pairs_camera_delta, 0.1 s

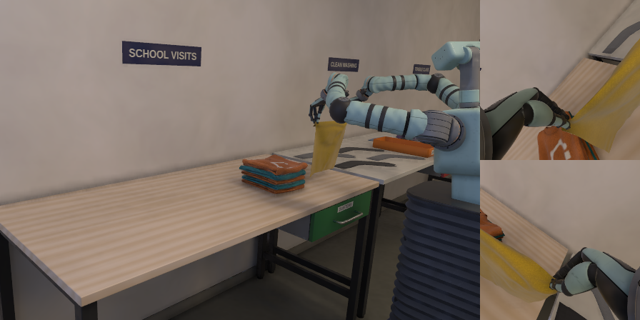R 516 -208 1997, -23 97 6, -70 -20 68, 0, tips 12 33 105, 15 42 105, 2 38 106. L 342 -176 1827, -6 97 24, 70 21 -68, 0, tips 12 -34 106, 17 -44 106, 4 -42 106. Base. Camera 1336, 5 -97 -24

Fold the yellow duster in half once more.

R: position x=-2 y=+2 z=+3 rotation rx=-0.1 ry=+0.0 rz=-0.1 thumb thumb_x=+3 thumb_y=+17 thumb_z=-7 index index_x=+2 index_y=-11 index_z=-5 middle middle_x=+2 middle_y=-6 middle_z=-4 | L: position x=-2 y=+2 z=+3 rotation rx=-0.1 ry=+0.0 rz=-0.1 thumb thumb_x=+3 thumb_y=-24 thumb_z=-8 index index_x=-1 index_y=+13 index_z=-5 middle middle_x=+0 middle_y=+6 middle_z=-3 | base forward=+0 left=+0 turn_left=+0.0
